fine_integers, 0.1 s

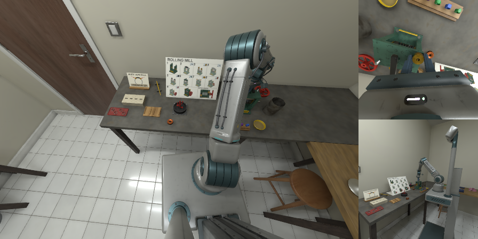R 527 -331 983, 1 -1 -100, -21 98 -1, 29. Base. Camera -7 144 1566, 53 -4 -85, -8 -100 0
52710,-33130,98305,-3308,31160,-128,2903,0,0,0

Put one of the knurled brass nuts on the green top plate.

52441,-32920,98190,5276,30899,-24,1901,-7,0,6
